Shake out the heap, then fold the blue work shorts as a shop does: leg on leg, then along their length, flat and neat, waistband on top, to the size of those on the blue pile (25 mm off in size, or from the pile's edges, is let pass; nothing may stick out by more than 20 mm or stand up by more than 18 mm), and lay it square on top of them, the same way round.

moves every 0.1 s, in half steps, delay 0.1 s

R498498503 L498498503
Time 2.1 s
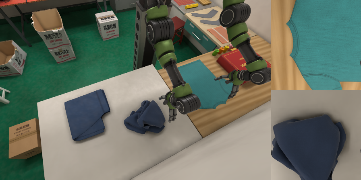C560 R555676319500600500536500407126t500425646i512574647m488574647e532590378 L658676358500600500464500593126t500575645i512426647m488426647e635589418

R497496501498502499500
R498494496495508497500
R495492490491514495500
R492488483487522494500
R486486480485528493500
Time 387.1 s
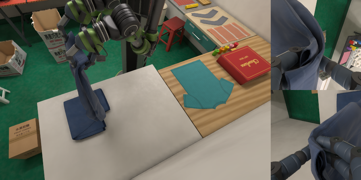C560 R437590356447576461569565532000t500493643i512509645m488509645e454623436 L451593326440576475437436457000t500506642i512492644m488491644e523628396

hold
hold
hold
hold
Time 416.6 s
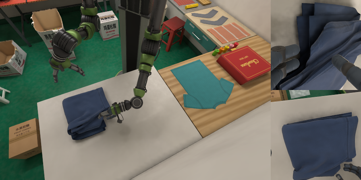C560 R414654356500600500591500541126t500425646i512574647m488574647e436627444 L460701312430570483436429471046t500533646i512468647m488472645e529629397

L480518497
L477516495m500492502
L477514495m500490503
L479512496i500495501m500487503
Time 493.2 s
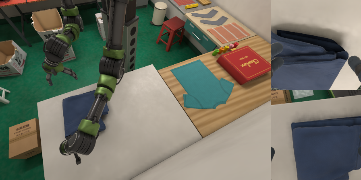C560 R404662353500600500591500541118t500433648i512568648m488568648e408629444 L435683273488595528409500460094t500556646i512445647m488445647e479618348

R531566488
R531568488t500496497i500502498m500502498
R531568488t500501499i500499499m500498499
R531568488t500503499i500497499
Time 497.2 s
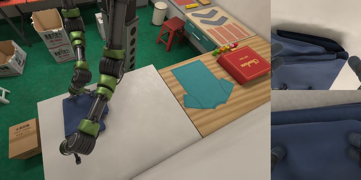C560 R418703346500600499592501540090t500446646i512553647m488553646e413626434 L435683273488595528409500460094t500556646i512445647m488445647e479618348

R495502511501498498500
R495502511
R494502513
R495502511500498500500t500499500
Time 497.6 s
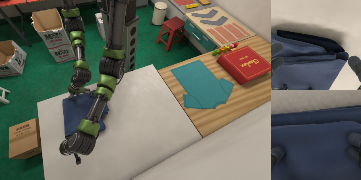C560 R418703347500600499591500540091t500445645i512553647m488554647e413627436 L435683273488595528409500460094t500556646i512445647m488445647e479618348

R495502511
R497502510
R497502510t500501500
hold
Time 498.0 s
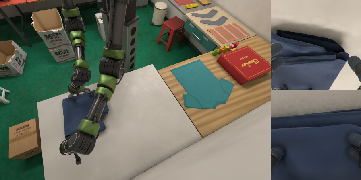C560 R417703348500600499591501541092t500444645i512553647m488554647e412627437 L435683273488595528409500460094t500556646i512445647m488445647e479618348

hold
hold
Rm500499499
hold
Rt500501501
Rm500499500
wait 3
R499502506501498498500
R498504508t500502500
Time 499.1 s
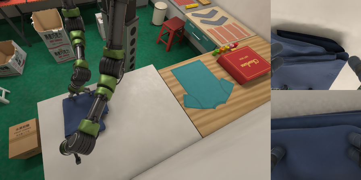C560 R417703348500600499591501541091t500445646i512553647m488553646e412627437 L435683273488595528409500460094t500556646i512445647m488445647e479618348

R497504510
R497504510m500500501
R497504512
R497504512502498501500
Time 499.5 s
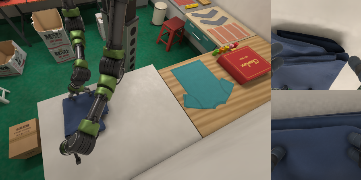C560 R417704349500600499591500542090t500446646i512553647m488553647e412627438 L435683273488595528409500460094t500556646i512445647m488445647e479618348

R497502512
R495502511502496501500
R494502513
R494504513501498498500
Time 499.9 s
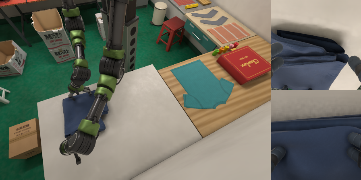C560 R416704350499600500590501543090t500446646i512553646m488553647e412628439 L435683273488595528409500460094t500556646i512445647m488445647e479618348

R497504512501498498500t500500499
R497504512t500499500
R498502511500498500500m500500499
hold
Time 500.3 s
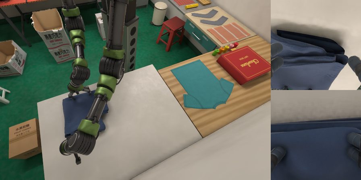C560 R416704351500600500590500544090t500446645i512552646m488553647e411628441 L435683273488595528409500460094t500556646i512445647m488445647e479618348

hold
R499504506
hold
Ri500503501
hold
Rm500500501
Ri500503500
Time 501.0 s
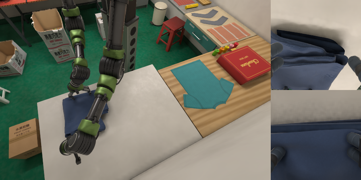C560 R416704351500600500589500545090t500446646i512552647m488553647e411628441 L435683273488595528409500460094t500556646i512445647m488445647e479618348

R499500506
R499496506i500504499
R499490506
R500482504
R501476503
R501470503
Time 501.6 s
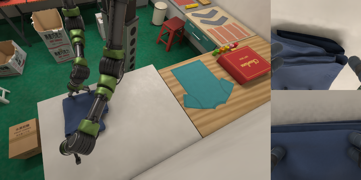C560 R416702351500600500589500545091t500446646i512555647m488553647e411628442 L435683273488595528409500460094t500556646i512445647m488445647e479618348

R501464503t500499500i500499500m500501500
R498458503
R496448507t500496500i500502500m500504500
R494436510500502500500
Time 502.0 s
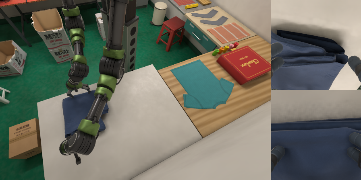C560 R416696351500600500589500545092t500445646i512555646m488554647e410629443 L435683273488595528409500460094t500556646i512445647m488445647e479618348

R492426514t500494500i500506500m500506499
R490422513
R490420513500502500500t500494500i500506500m500507500
R490420513m500505500
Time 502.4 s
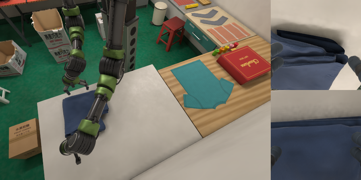C560 R414684353500600499590500544103t500439646i512560647m488559646e410629446 L435683273488595528409500460094t500556646i512445647m488445647e479618348

R492420514t500493500i500506500m500507500
R492422514502502501500m500504500
R492420514t500494500i500506500m500506500
R490420513i500504500
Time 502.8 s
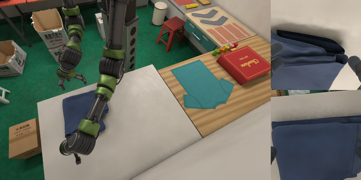C560 R413671355500600500590500543118t500432646i512567647m488567647e409629446 L435683273488595528409500460094t500556646i512445647m488445647e479618348

R490422513500502500500t500495500i500505500m500505500
R492428514
R493438512t500496500i500504500m500503500
R494452510500502500500t500498500i500502500m500502500
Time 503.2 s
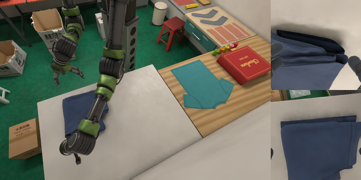C560 R411658357500600500591500542126t500426646i512572646m488573646e410629444 L435683273488595528409500460094t500556646i512445647m488445647e479618348

R496468507
hold
R500492504
hold
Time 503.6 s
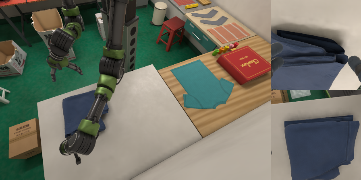C560 R411653357500600500591500542126t500425646i512574646m488574646e410629444 L435683273488595528409500460094t500556646i512445647m488445647e479618348

hold
hold
L497500510497500501500
L493502519494500499500t500495500i500504500m500504500
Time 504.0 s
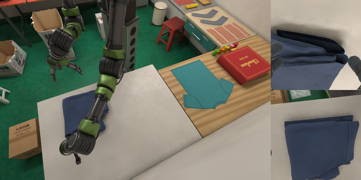C560 R411653357500600500591500542126t500425646i512574646m488574646e410629444 L435683273488595528409500460094t500556646i512445647m488445647e479618348

L487506532492500498500t500497500i500503500m500503500
L485510544489500495500t500493500i500505500m500505500
L479512553487502494500t500483499i500513500m500514500
L478516559485502493500t500495500i500505500m500505500
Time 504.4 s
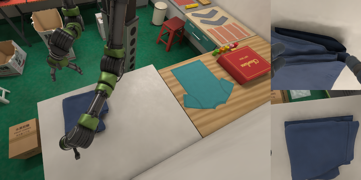C560 R411653357500600500591500542126t500425646i512574646m488574646e410629444 L432684279490597523408500460080t500548646i512451647m488451647e480622356

L475516560484502492500i500501500m500501500
L474518562483502494500t500495500i500505500m500505500
L474516562483502494500t500498500i500503500m500503500
L476518563484502495500t500494500i500504500m500505500
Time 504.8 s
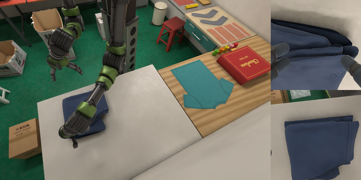C560 R411653357500600500591500542126t500425646i512574646m488574646e410629443 L428688288494599513408500461068t500542646i512457647m488457647e481627368

L478518555485502493500t500499500i500503500
L483522548487502494500t500495500i500504500m500504500
L487524537489502495500t500490498i500508499m500508499
L491526530490500497500t500498500i500501500m500501500
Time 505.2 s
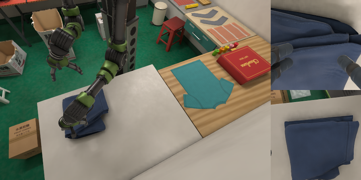C560 R411653357500600500591500542126t500425646i512574646m488574646e410629443 L425691296498600506407500462059t500537645i512461647m488461647e482629377

L494528522490500497500t500502500i500501500m500501500
L493528519492500498500
L495526516494502499500
L497524512
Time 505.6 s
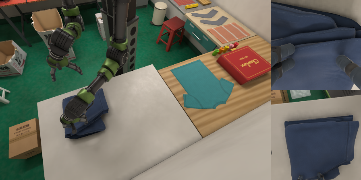C560 R411653357500600500591500542126t500425646i512574646m488574646e410629443 L424696299499600501407500462059t500539645i512462647m488462647e483630380

L498520508
L498516503498500499500
L499514502
L499516502
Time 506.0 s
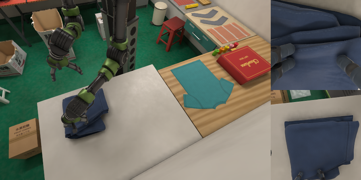C560 R411653357500600500591500542126t500425646i512574646m488574646e410629443 L423699300500600500407500463060t500539645i512462647m488462647e483630380

L499514502
L499514502
L499512502
L501512503
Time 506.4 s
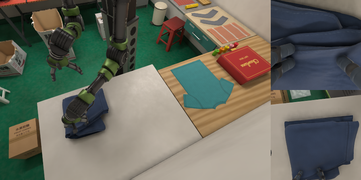C560 R411653358500600500591500542126t500425646i512574646m488574646e410629443 L423701300500600500407500463059t500539645i512462647m488462647e483630380

L499508502
Lt500501501
L497506501
L496504500
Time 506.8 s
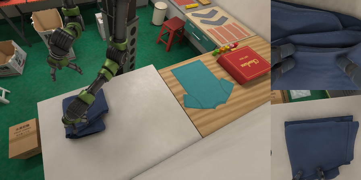C560 R411653358500600500591500542126t500425646i512574646m488574646e410629443 L423702299500600500407500463059t500538645i512462647m488462646e483629379

L494504499
L491504499t500502500
L489504498
L489504498t500503500
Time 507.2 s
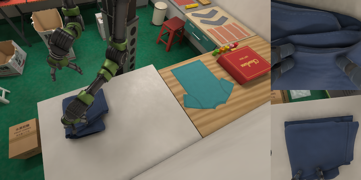C560 R411653358500600500591500542126t500425646i512574646m488574646e410629443 L422702299500600500407500463060t500538646i512461647m488460646e482629378

L490504497i500501500
L490504497
Lt500504501m500503501
L494504499i500502500m500504501
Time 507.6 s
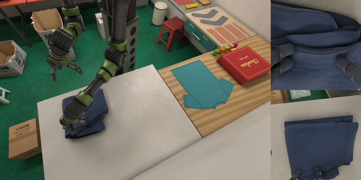C560 R411653358500600500591500542126t500425646i512574646m488574646e410629443 L421702298500600500407500463061t500538646i512461647m488459647e481629377

Lt500504500m500505500
Lt500503500
Lm500506500
Lm500506500
hold
Li500503500m500506500
Lm500507500
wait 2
Lt500502500
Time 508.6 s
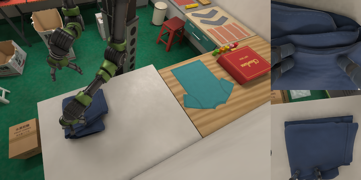C560 R411653358500600500591500542126t500425646i512574646m488574646e410629443 L420702298501600500407501463060t500540646i512463647m488463646e481629377

hold
Lm500507500
hold
Lm500507499
hold
Li500501499
hold
Lt500501500
Lm500504500
hold
Li500500501m500503501
hold
Lm500503501
hold
Lm500502500
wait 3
Lm500501500
Lt500501500
hold
hold
Lm500501501
hold
hold
Lm500500501
hold
L499504502
hold
hold
Lm500500499
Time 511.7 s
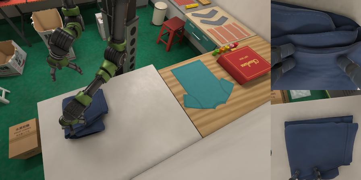C560 R411653358500600500591500542126t500425646i512574646m488574646e410629443 L420702298500600500407500463059t500539645i512462647m488462647e481629377

R500502500t500501501i500498501m500499501
R499510497t500506502i500495502m500495502
R499522495498500499500t500505500i500495500m500495500 Lm500500501
R497538489 Lm500500501
R497552486497502498500t500507499i500492499m500493499 Lt500502501
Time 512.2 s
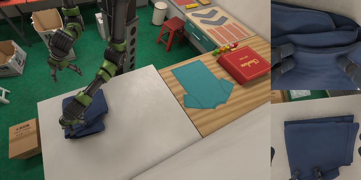C560 R410656356500600499591500542122t500430646i512569647m488569647e410629444 L420702298500600500407500463060t500539645i512462647m488462646e481629377

R497562482495502497500t500504501i500497501m500497501
R495568481494502499500t500499500i500500499m500500499
R496572479494502499500t500505499i500496499m500494499 Lt500502500
R496574479494502499500t500509499i500490499m500490499
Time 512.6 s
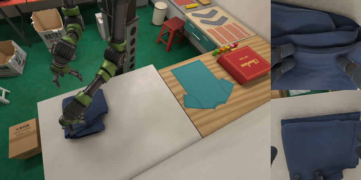C560 R410667353501600497591500540115t500433646i512565647m488565647e409629445 L420702298500600500407500463060t500539646i512462647m488462646e481629377

R496574479493504496500i500488500m500489500
R496572479t500510499i500488500m500488500 Li500501499
R495572481494502499500t500511499i500489500m500489500
R496572479494502499500t500511500i500491500m500488500 Lm500499501
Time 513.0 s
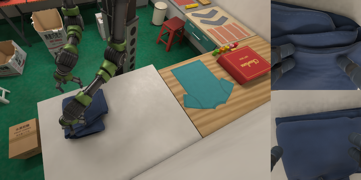C560 R409679349503600494592500539087t500447645i512550646m488551647e409629444 L420702298500600500407500463060t500539646i512462646m488462646e481629377

R495574481492502498500t500512500m500495500 Li500501500
R495568481t500506500i500495500m500495500
R498556485t500505500i500495500m500495500
R500544488t500504500i500495500
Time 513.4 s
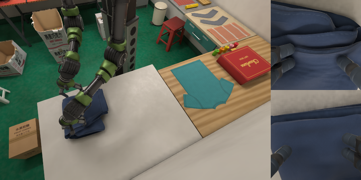C560 R409691345504600491592500538070t500456645i512544646m488543647e409628442 L420702298500600500407500463060t500539646i512462646m488462647e481629377

R501536491t500503500i500498500m500498500 Li500501501
R500532493t500510499i500493500m500494500
R500530493t500501500i500499500m500499500
R500528493t500508499i500493499m500493499
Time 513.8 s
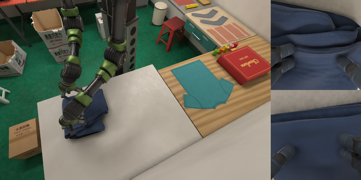C560 R409697344504599491592500538058t500463645i512539647m488539647e409628440 L420702298500600500407500463060t500539646i512462647m488462647e481629377

R500524496t500497500i500499500m500499500
R501520498
R500516500
R500514500i500501500m500501500
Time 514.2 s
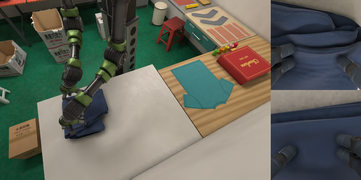C560 R409701343504599491592500538059t500461645i512537646m488537646e409627438 L420702298500600500407500463060t500539646i512462647m488462647e481629377

R500512500
R500510500
R501508503
R501506503t500500501m500501500
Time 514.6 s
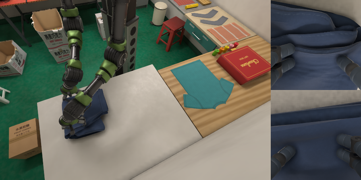C560 R409703343504599491593500538059t500461645i512538646m488537646e410627438 L420702298500600500407500463060t500539646i512462647m488462647e481629377

R499504502 Lt500503499i500501499
R496504502t500499501 L499504502
R493504503
R492504502 L497504501t500502500i500501500
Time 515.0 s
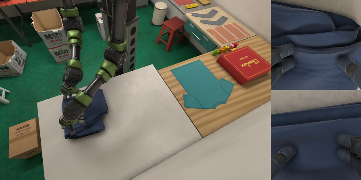C560 R408703343504599490592500538059t500462646i512538646m488538646e409627438 L420702298500600500407500463061t500540645i512462646m488462647e481629377

R489504503
R489504503 L495504501t500501501
R486504503t500497500
R486504503500498500500i500500501m500500501 L495502501t500501501
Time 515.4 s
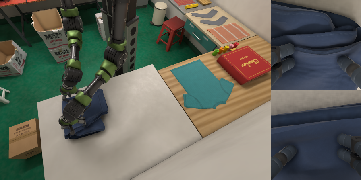C560 R407703343504599490592500538059t500463646i512538646m488539646e409627438 L420702298501600500407501463061t500540645i512462646m488461647e480629376

R486504503t500496500
R486504503 L496502500t500501500m500501500
R485504505 Li500502500
R485504505t500495500m500498500 L496504500m500502500
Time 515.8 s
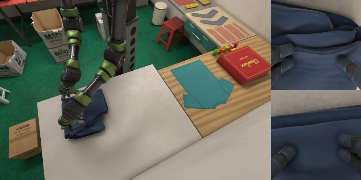C560 R405703342504599490592500539060t500463645i512539647m488540647e409628438 L419702298501600500407501463061t500539645i512461646m488460647e480629376

R485504505 L495504501
R485504505i500498500 L495502501t500501501i500503501m500503500
R486504503500498500500t500495500m500498499 L495502501
R488504504i500498499 Lm500504500
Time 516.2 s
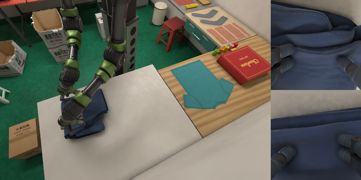C560 R404703343504599490592500539060t500462645i512538647m488539647e408628439 L419702298501600500407501463061t500539646i512462647m488460647e480629376

R488504504
Rt500495501m500498500 L497504501t500501500
Rt500495501
Lm500504500
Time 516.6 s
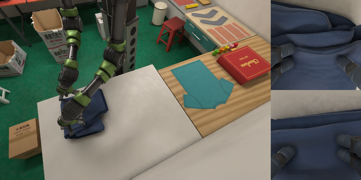C560 R403703342504599490592500540059t500461646i512537646m488537646e408628439 L418702297501600500407501463060t500539646i512462647m488461646e480628375

Li500503499
Ri500501500 Lm500505500
Lt500501499
Rm500500501
Li500502500
hold
Ri500501501 Li500501500m500505501
hold
Rm500500499 Lt500501501
Ri500501500 L497502501
R497500505 L497498501m500505500
R497496505i500502500m500501500 L499492502t500502500i500501500
R497490505t500495500 L499486502i500501500m500505499
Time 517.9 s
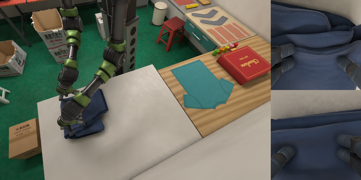C560 R402703343504599490592500540060t500460646i512538647m488538646e408628439 L418702297501600500407501463060t500540646i512462647m488462647e479628375

R497482505t500495500i500502500m500502500 L500478500i500499500m500503499
R497476505i500501500m500501500 L500472500
R500472504t500497500m500501500 L502468501i500498500m500499500
R500470504t500501500m500501500 L502466501i500498500m500496500
